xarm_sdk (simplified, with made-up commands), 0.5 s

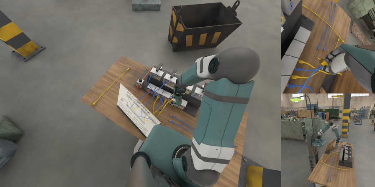R 391 189 1048, 0 47 -88, -37 -82 -44, 8, tips 15 34 124, 22 59 125, 4 56 125. Base. Head 34 63. Camera -8 208 1811, 38 25 -89, 55 -83 0
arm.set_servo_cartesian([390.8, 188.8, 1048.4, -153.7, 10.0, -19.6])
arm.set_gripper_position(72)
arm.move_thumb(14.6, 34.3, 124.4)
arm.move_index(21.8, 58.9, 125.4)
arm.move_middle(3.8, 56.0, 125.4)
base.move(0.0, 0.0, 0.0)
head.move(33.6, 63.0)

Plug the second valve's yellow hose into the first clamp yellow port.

arm.set_servo_cartesian([450.2, 313.1, 1037.9, -151.3, 9.4, -3.8])
arm.set_gripper_position(0)
arm.move_thumb(18.1, 58.1, 115.4)
arm.move_index(20.3, 43.3, 119.5)
arm.move_middle(4.4, 48.1, 121.7)
head.move(33.5, 63.0)
